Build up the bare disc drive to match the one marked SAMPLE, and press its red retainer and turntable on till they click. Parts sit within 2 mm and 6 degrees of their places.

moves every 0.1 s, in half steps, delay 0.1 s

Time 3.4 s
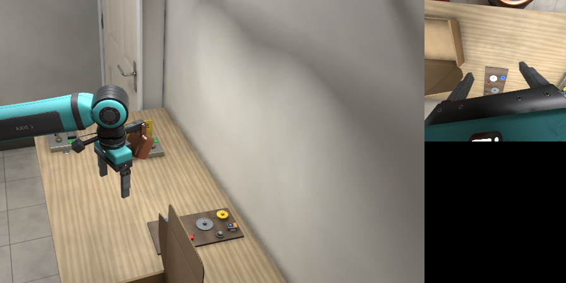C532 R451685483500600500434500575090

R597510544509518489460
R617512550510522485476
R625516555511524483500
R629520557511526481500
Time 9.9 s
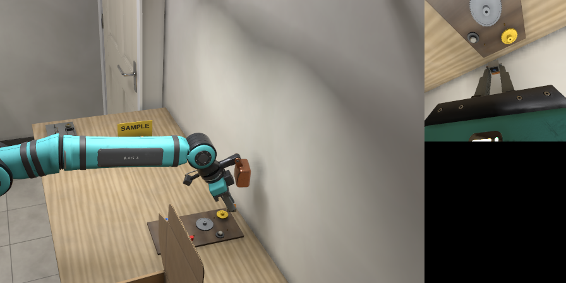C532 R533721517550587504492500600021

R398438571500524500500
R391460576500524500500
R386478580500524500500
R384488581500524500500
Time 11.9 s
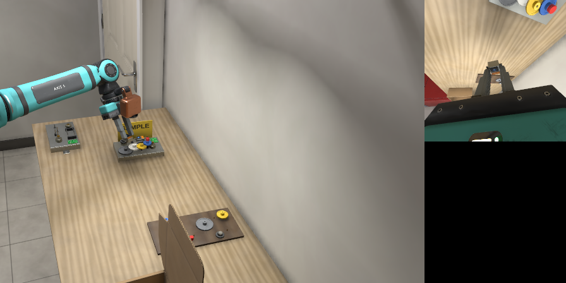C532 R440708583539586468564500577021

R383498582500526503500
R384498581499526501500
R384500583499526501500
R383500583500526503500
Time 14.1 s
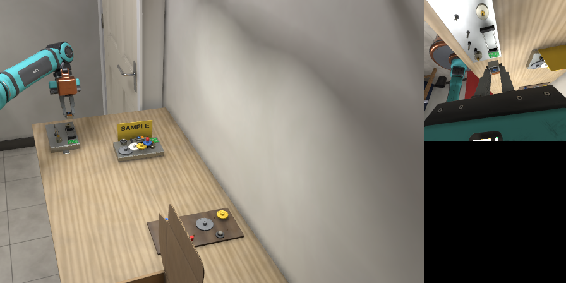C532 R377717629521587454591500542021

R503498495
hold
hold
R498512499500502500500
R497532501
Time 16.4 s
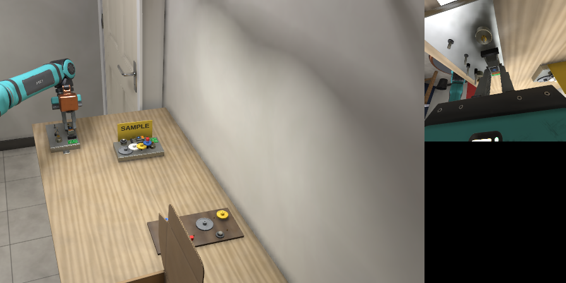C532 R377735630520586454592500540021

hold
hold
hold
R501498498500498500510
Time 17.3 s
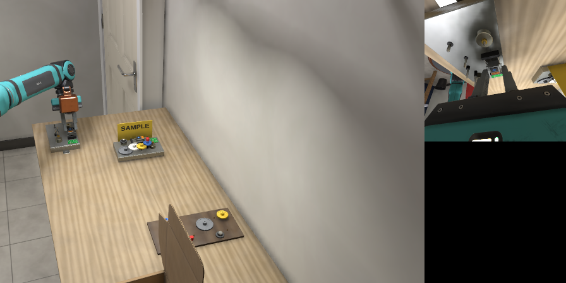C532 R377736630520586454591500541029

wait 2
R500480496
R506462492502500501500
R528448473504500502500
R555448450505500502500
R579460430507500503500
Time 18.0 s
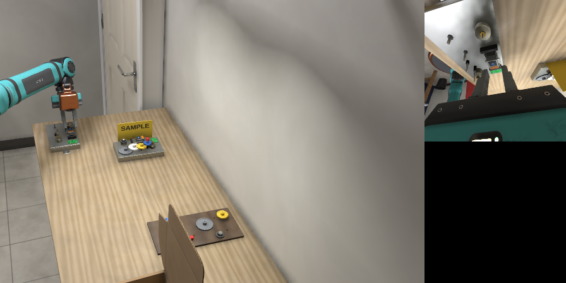C532 R378732629520587454591500541029

R596474418509500504497
R601486412510500502500
R604492411510500502500
R604494411510500502500
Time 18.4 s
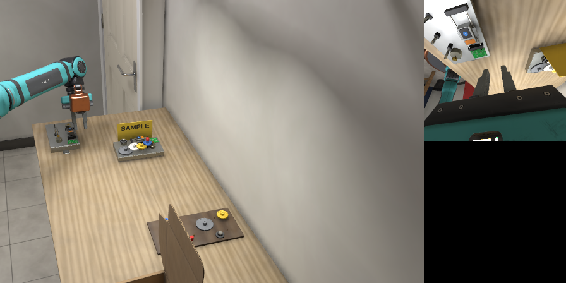C532 R393727617518589459591501541026

R604496410509500504500
R604498410511500505500
R604498410511500505500
R604498410512500503500
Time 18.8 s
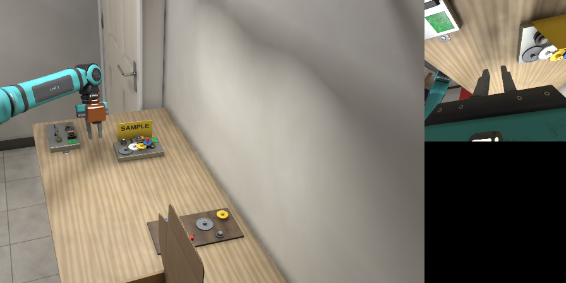C532 R410726602515592464591501541026

R605498411512500503500
R605498411512500503500
R603498410512500503500
R603498410512500503500
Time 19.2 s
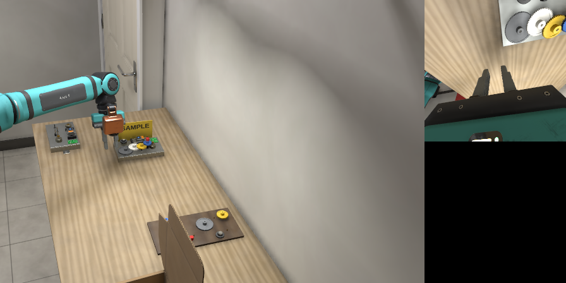C532 R428727588513595470591501541026

R603498410510500502500
R605498411509500504500
R604498413511500505500
R604498413511500505500
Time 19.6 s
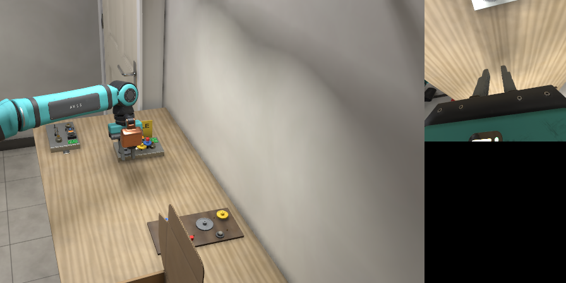C532 R445727573510597476591500541026

R603498412512500503500
R603498412512500503500
R603498412510500502500
R603498412510500502500
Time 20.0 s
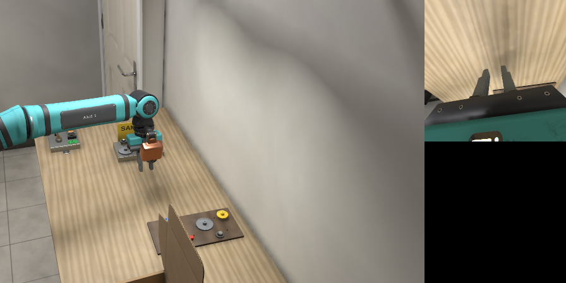C532 R463727559507598483591501541026

R603498412509500504500
R603498412509500504500
R603498412509500504500
R603498412510500502500
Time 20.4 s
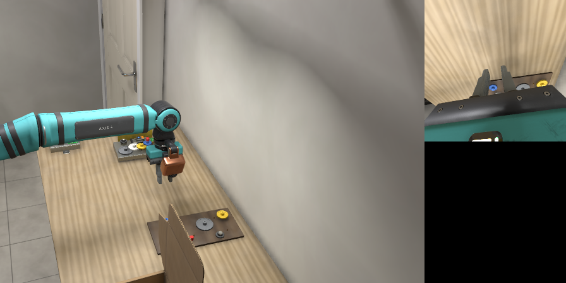C532 R481727544504599489591501541026

R603500412510500502500
R601504412510500502500
R600510413509500504500
R591522420507500503500
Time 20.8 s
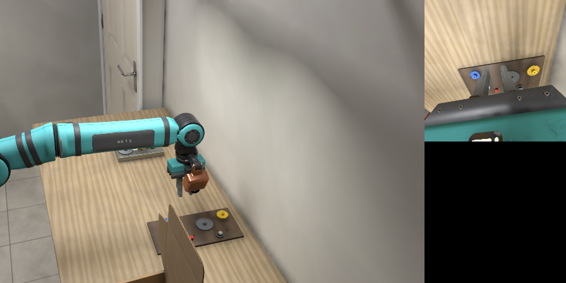C532 R498727529502600495591500541026

R579532432505500502500
R551536455504500500500
R527536475
R509528491
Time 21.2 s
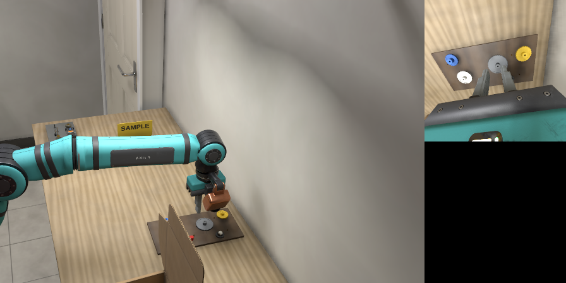C532 R513732517500600499591501541026

R501518498
R498510499
hold
hold
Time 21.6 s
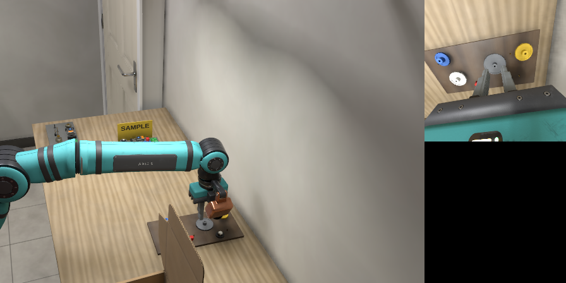C532 R514737516500600500591500541026

hold
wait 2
R497496503
R496496505
hold
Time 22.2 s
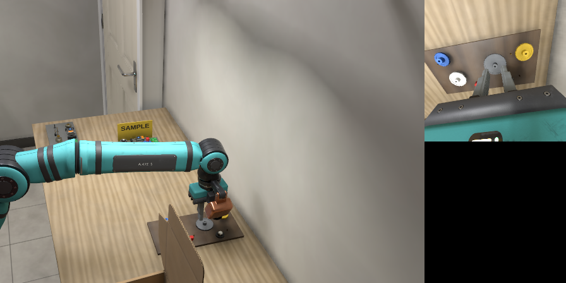C532 R514737516500600500591500541026

hold
hold
R496508500
R497520501
R497528501
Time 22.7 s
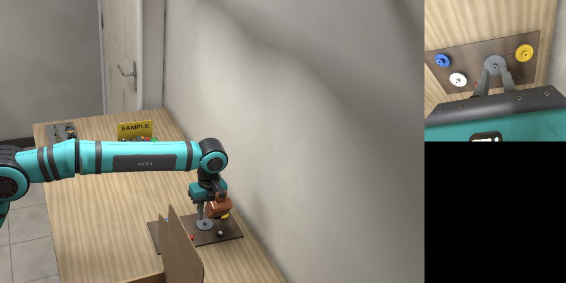C532 R514737517500600500591500541026

R497528501
R498522499
R498516499
R498510499
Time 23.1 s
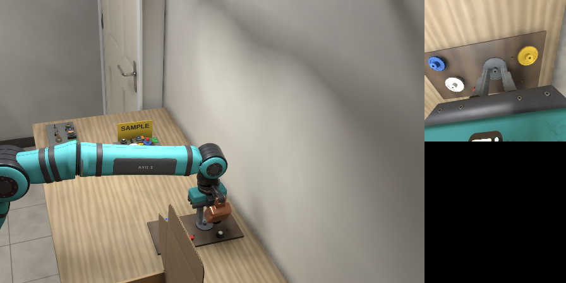C532 R514742517500600500591500541026

hold
hold
hold
R497498501500500500474
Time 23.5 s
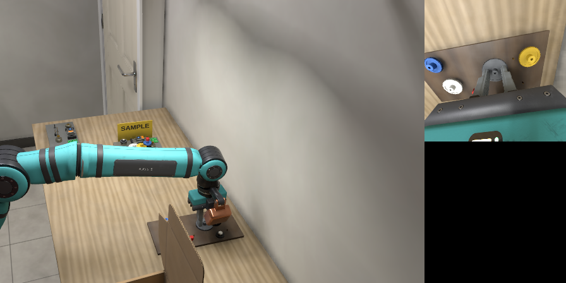C532 R514744517500600500591500541026

hold
hold
hold
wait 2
R496478500
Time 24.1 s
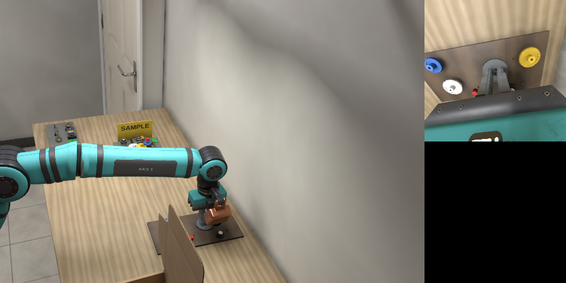C532 R514744517500600500591500541012

R495458502
R482428512
R464412526
R438414547
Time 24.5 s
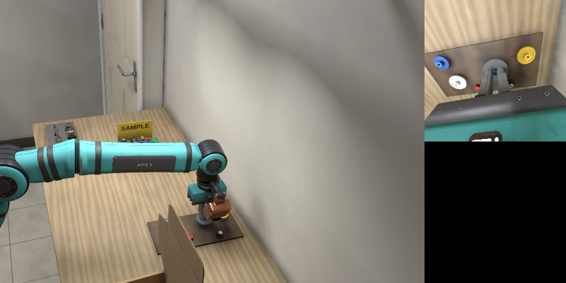C532 R513737518500600500591500541012

R414430565
R400452578
R393470583
R392484585
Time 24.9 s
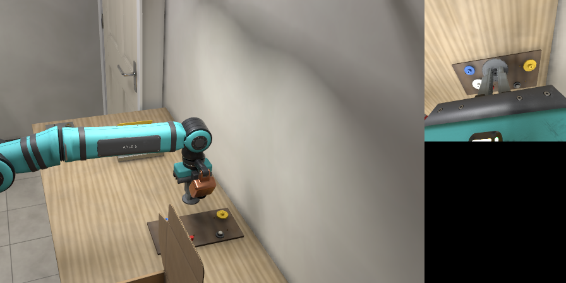C532 R499726528500600500591500541012

R389490586
R389494586
R387496585
R389496586
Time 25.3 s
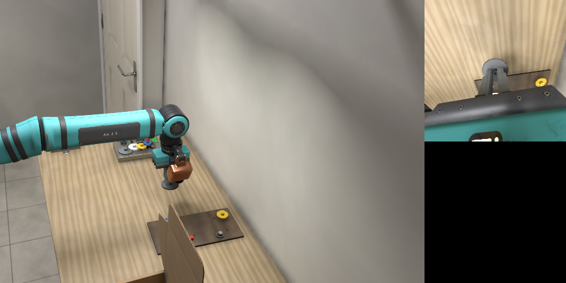C532 R481725543500600499591500541012

R389498586
R389498586
R389498586
R387498585
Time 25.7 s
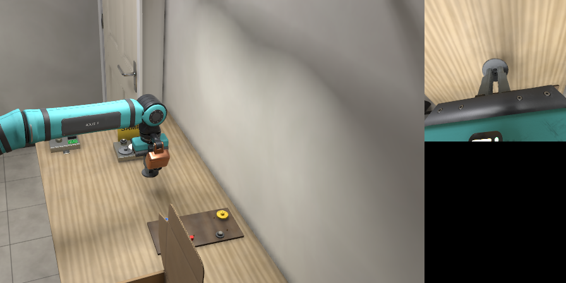C532 R463725557500600499591500541012

R389496586
R390496584
R390498584
R390498584
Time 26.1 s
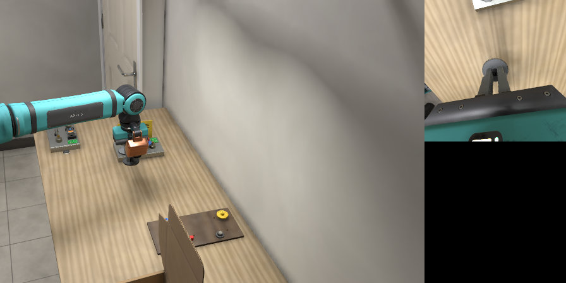C532 R444725572501600499591500541012

R390496584
R389496586
R389498586
R389498586
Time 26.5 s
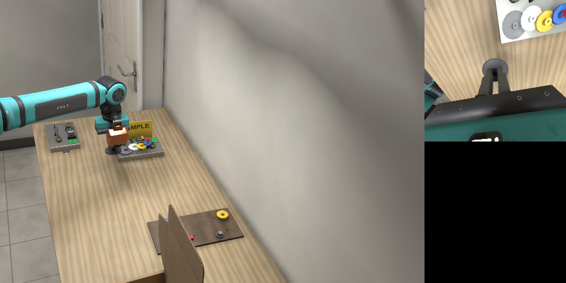C532 R426725586501600499591500541012

R392498585
R392498585
R392498585
R392498585
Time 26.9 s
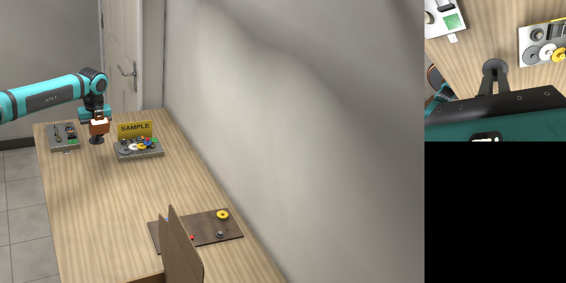C532 R408725601501600499591500541012

R392498585
R392498585
R390498584
R390498584
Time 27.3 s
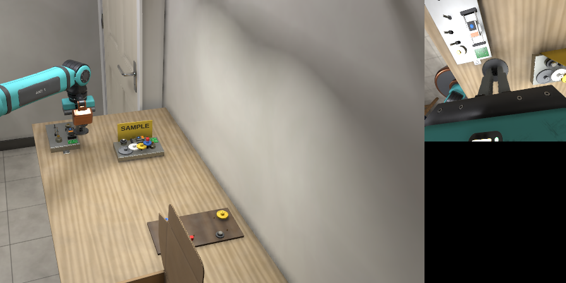C532 R389725616501600499591500541012

R390500584
R392502585
R394508584
R401518579
